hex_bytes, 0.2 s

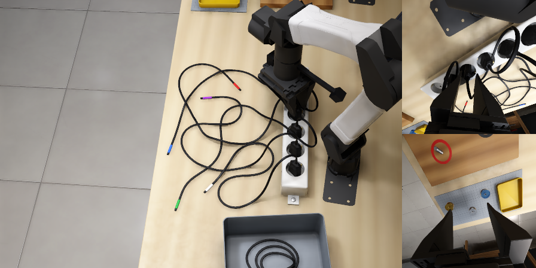R 45 1107 1366, 4 100 -3, -20 -3 -98, 75. L 151 1152 818, 0 100 -2, -77 -1 -64, 30. Camera 2074, -5 83 55, 100 6 0

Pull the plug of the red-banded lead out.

8008008008008008000007F47FB8628097FD7FD999
